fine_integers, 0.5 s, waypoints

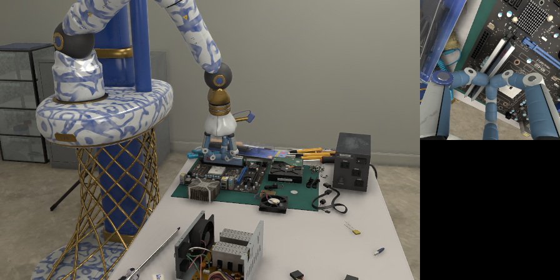R 51 422 29, -16 1 -99, 99 -3 -16, 2, tips 0 -11 131, 5 6 131, -6 6 131. Camera 1198 653 497, -92 -21 -33, -22 98 -1
5117,42228,2863,-21654,-21052,1699,243,0,-1124,13126,499,610,13145,-608,598,13121

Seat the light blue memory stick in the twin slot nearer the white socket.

4916,42238,2423,-21650,-21094,1741,0,0,-375,12666,-351,-87,12439,294,-49,12415
